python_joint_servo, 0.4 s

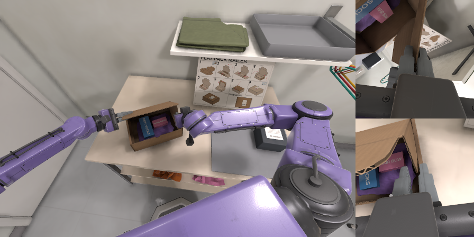R joints 69 62 94 138 -127 -93 112, 484 -169 960, 74 1 -67, -2 -100 -3, 16. L joints 76 50 83 95 -21 -25 54, 578 52 946, 33 -87 -37, 68 -5 73, 8. Torso joints 763. Base. Head -20 54. Camera 118 -24 1470, 55 -20 -81, -34 -94 0
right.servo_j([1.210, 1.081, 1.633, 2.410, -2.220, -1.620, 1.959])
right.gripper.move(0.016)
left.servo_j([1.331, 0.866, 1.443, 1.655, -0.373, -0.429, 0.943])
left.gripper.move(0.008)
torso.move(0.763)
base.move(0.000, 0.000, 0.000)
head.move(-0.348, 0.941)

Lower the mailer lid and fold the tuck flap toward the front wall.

right.servo_j([1.317, 1.405, 1.659, 2.428, -2.028, -1.207, 1.272])
left.servo_j([1.308, 0.868, 1.463, 1.654, -0.363, -0.422, 0.924])
left.gripper.move(0.000)
head.move(-0.350, 0.940)
